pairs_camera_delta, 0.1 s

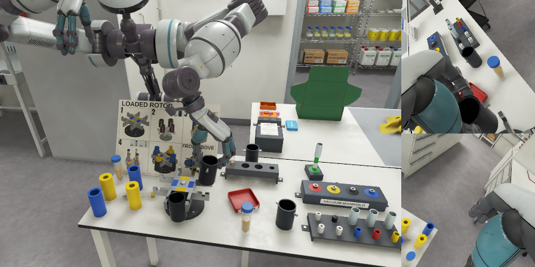R -389 -292 895, 3 87 50, -15 50 -86, 119, tips 21 -14 152, 30 130 154, 6 130 155. L 29 81 851, -12 85 52, -98 -20 10, 45, tips 20 -25 153, 31 -91 155, 6 -90 154. Base. Camera 698, -3 -87 -50

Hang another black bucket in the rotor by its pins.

R: position x=+0 y=+0 z=+0 thumb thumb_x=+0 thumb_y=+0 thumb_z=+0 | L: position x=-2 y=+8 z=+5 rotation rx=+0.4 ry=-0.3 rz=-0.7 grip=-15 thumb thumb_x=+2 thumb_y=-23 thumb_z=-5 index index_x=-1 index_y=+16 index_z=-3 middle middle_x=+0 middle_y=+6 middle_z=-1 | base forward=+0 left=+0 turn_left=+0.0
